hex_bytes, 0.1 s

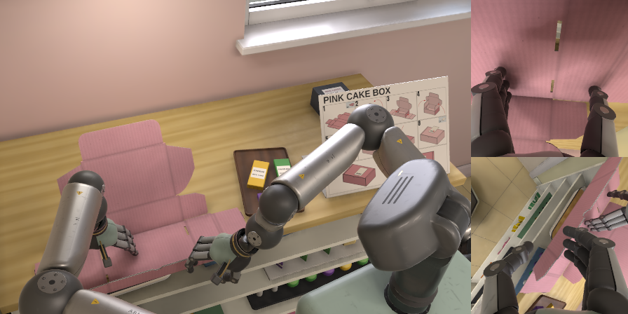R -34 974 698, -51 84 19, -78 -54 30, 49, tips 0 -36 144, 23 30 147, 0 30 146, -23 32 147. L -301 1040 788, -5 97 22, -93 3 -36, 126, tips 0 77 144, 23 -76 146, 0 -74 146, -23 -74 146. Base. Camera 1920, 2 67 75, 100 -3 0

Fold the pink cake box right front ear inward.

7807FF7C48967E088CB198008507EC8007D17F28007CD7F28007D37F28008008008008008000F2800800800800800800800800800800800800800800800
